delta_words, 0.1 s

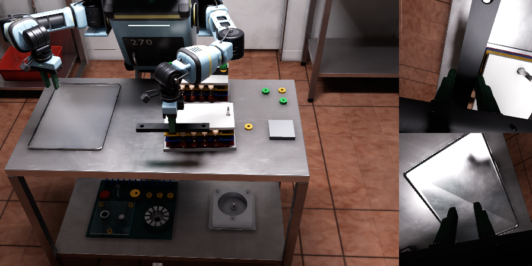R -588 1007 1349, 0 100 0, -95 0 31, 28. L -128 1062 1168, 0 100 -5, 3 5 100, 32. Base. Camera 1228, -2 69 73, 100 3 0

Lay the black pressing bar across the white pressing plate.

R away 1 tipaway 0 L right 40 up 25 away 38 tipaway 2 ccw 1 close 22
